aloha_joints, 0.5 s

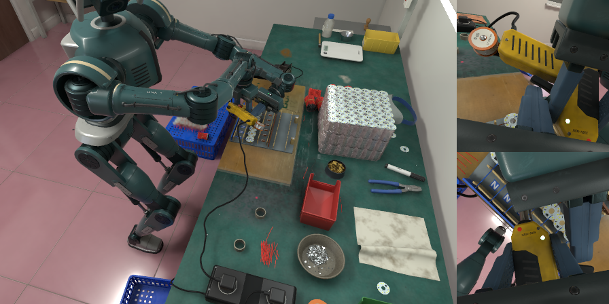R joints 87 -4 -95 77 86 -82 25, 433 108 105, 4 3 -100, 83 -56 2, 46. L joints 62 24 -70 50 139 -97 -103, 473 68 111, -54 -80 -25, -83 56 0, 0. Torso joints 339. Base. Camera 550 -822 868, -12 67 -73, 98 19 1
[1.073, 0.415, -1.214, 0.870, 2.418, -1.691, -1.800, 0.00, 1.521, -0.062, -1.664, 1.346, 1.508, -1.438, 0.442, 0.42, 0.339, 0.000, 0.000, 0.000]

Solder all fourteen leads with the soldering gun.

[1.062, 0.427, -1.224, 0.884, 2.424, -1.685, -1.812, 0.04, 1.524, -0.045, -1.664, 1.396, 1.504, -1.441, 0.467, 0.33, 0.339, 0.000, 0.000, 0.000]
